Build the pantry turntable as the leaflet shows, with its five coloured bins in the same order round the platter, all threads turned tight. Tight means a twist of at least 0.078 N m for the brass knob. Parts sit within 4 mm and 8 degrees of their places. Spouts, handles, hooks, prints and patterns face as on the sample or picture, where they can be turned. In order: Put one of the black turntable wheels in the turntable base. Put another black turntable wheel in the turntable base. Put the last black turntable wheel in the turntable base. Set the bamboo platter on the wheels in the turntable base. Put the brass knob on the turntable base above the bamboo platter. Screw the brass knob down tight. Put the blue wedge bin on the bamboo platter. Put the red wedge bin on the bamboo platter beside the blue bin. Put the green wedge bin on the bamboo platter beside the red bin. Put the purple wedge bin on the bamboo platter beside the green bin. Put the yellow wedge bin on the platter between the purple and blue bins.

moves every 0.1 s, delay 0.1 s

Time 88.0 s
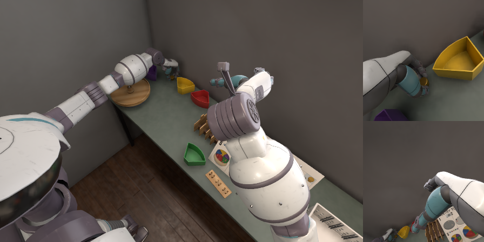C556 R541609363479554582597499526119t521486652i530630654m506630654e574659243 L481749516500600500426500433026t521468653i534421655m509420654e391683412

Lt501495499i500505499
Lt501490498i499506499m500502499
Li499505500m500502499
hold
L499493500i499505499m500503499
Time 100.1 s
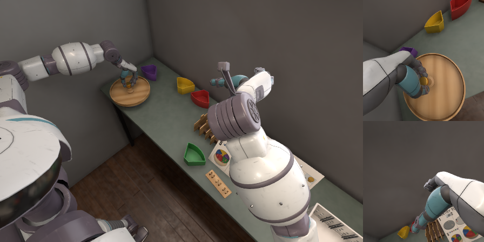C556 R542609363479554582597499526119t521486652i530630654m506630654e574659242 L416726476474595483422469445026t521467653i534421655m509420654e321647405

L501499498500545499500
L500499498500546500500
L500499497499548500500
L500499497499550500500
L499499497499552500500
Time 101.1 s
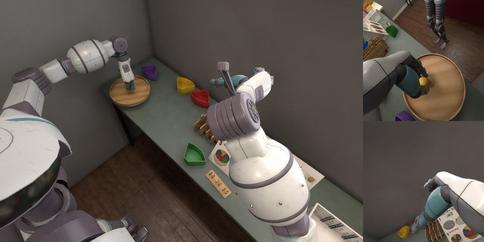C556 R541609363479554582597499525119t521486652i530630654m506630654e574659242 L415726475492595530472469591025t521467653i534421655m509420654e337659411

L498499500500555501500t500496499i500503499m500502499
L498499501500554501500t500501500i500499500m500499500
L499499501500537501500
L500499500500515500500t500501500
Lt500501500i499500500m500499500
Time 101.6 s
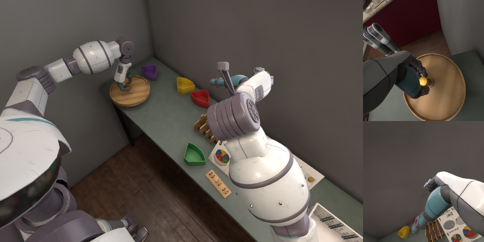C556 R541609363479554582597499525119t521486652i530630654m506630654e574659242 L415726475516595526549469581029t521468653i534419655m509418654e339658412

Lt500503500i500498500m500498500
Lt500505500i500496500m500495500
Lt500503500i500496500m500496500
L501500500500497501500t500501500
L501500499500479501500t500499500i500498500
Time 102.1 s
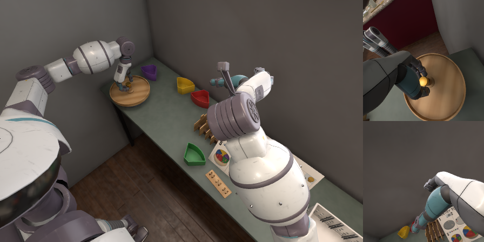C556 R542609363479554582597499526119t521486652i530630654m506630654e574659242 L415726475516595526549469581037t521472653i534415655m509414654e339658412

L502500499500457500500
L502500500500446500500e495501497
L503500501500444500500
L502499501500444499500
L502500501500444499500
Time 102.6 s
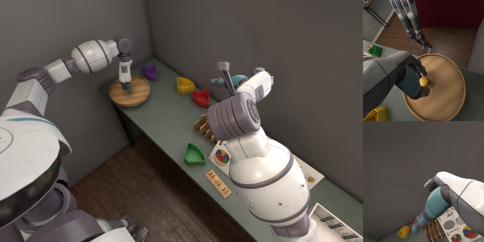C556 R541609363479554582597499526119t521486652i530630654m506630654e574659242 L416726475490595530472469591037t521471653i534413655m509413654e337659410

L502500503500443499500
L502500504500443499500
L500499504500446499500
L500499503501448499500e477479493
L500500503501450499500
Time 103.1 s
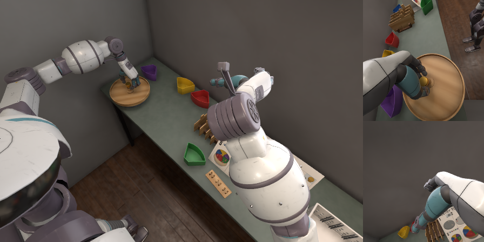C556 R541609363479554582597499526119t521486652i530630654m506630654e574659242 L415726476469595506408468521037t521471653i534413655m509413654e327654407

L499500503501453499500
L499501503501455499500
L499500503501456499500
L498499503501457500500
L497500502501457500500
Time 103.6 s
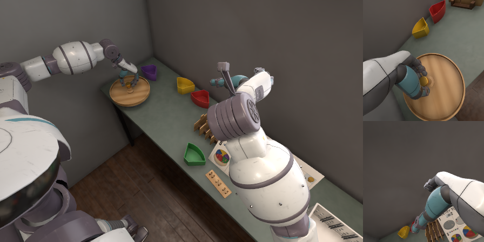C556 R541609363479554582597499526119t521486652i530630654m506630654e574659242 L416726476475595480425468442037t521471653i534413655m509413654e320646404

L497500502501457500500
L497500501501457500500
L497500501501455500500
L498500500500452500500
L497500500500450501500
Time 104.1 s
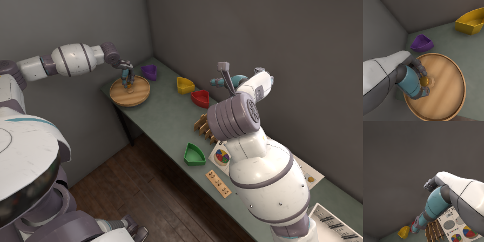C556 R541609363479554582597499526119t521486652i530630654m506630654e573659242 L415726476498595469492469405037t521471653i534413655m509413654e320646404

L497500499500448501500
L498500498500446501500
L498501497499445501500i500502499e520526505
L498501496499445502500t500496500i500506499m500504500
L499500496499445502500t500495500i500506500m500505500
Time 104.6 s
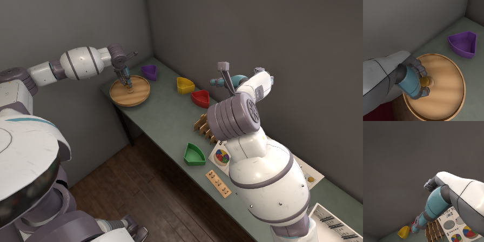C556 R541609363479554582597499525119t521486652i530630654m506630654e574659242 L414725476526595482576468443036t521471653i534415655m509414654e328658406

L500500497499459502500m500505500
L501500499499481502500t501501500i500504500m500505500
Li499500500m500505500
L500500500t501499500i500501500m500501500
L500500499500501500500t501494499i499503499m500502499
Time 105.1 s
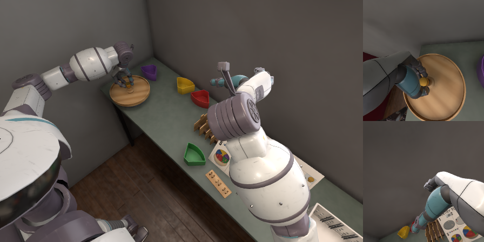C556 R541609363479554582597499526119t521486652i530630654m506630654e574659242 L414725476530595495594469486030t521470653i534419655m509420655e333665406

L501500501500515500500t501489498i499505499m500503498
L501500503500538500500t500491498
L501500503500552499500i500505499m500504499
L502500503500556499500t501491498i500506498m499505498
L502500502500555499500t501490498e479469497
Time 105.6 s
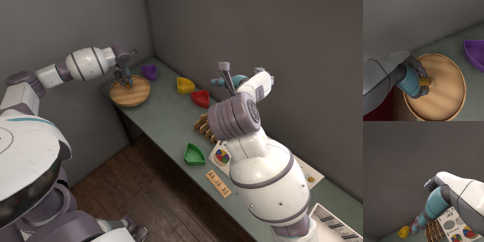C556 R542609363479554582597499526119t521486652i530630654m506630654e574659242 L415726476522595479571469436026t521467653i534420655m509420654e326656405

L502500502501554499500t501489498i499506498m499505498
L503499501501553499500
L503499500500551499500m500504499
L502500500500548498500
L502500499500546498500
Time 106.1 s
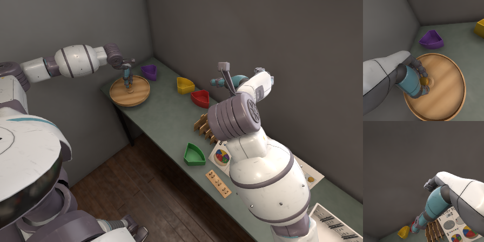C556 R542609363479554582597499526119t521486652i530630654m506630654e574659242 L415726476493595470485469406026t522467653i534420654m508421654e319645404

L502500499500544499500
L501500499499543499500
L501500498499543499500
L501500498500543499500
L501500498500544499500
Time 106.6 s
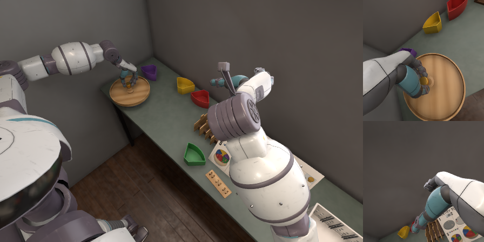C556 R542609363479554582597499525119t521486652i530630654m506630654e574659243 L416726476473595484420469448026t522466653i534420654m509421654e321647405

L500500497499544500500
L500500497499545500500
L499500497499547500500
L499500497499550501500
L498500497499553501500
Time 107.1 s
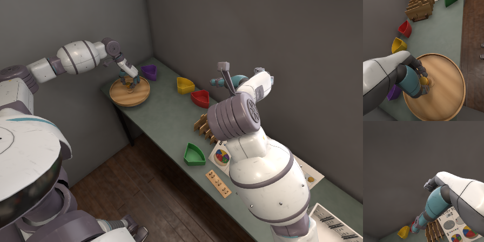C556 R542609363479554582597499525119t521486652i530630654m506630654e574659243 L416726475471595510409469527026t522466653i534420654m509420654e328656407

L498500497499555501500
L497500497499556501500t499490498i499508498m500506498e520506509
L497500498500556501500
L496500499500556501500
L496499500500556501500t500493499i499505499m500503499
